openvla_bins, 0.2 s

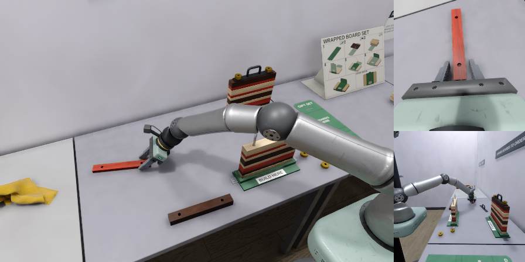R -211 120 993, -70 59 41, -13 -67 73, 46. Camera 777, -1 -74 -68

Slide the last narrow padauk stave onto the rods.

128 128 128 128 128 128 3
